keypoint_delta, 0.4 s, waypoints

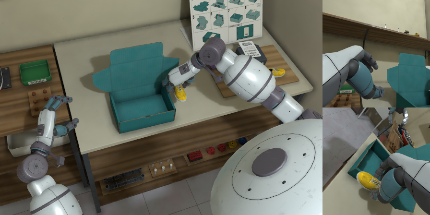R 141 1049 900, 2 95 32, -96 11 -28, 32, tips 22 32 153, 30 87 154, 5 81 155. L -270 1000 715, 49 43 76, 35 71 -62, 61, tips 21 -18 153, 30 -99 155, 6 -99 155. Base. Camera 1995, 5 80 60, 100 -7 0

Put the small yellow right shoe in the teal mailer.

R413519476484502495512498503t500511497i500494499m501495498 L500500500501503497498496502t500500500i500500500m500500500 B500500500
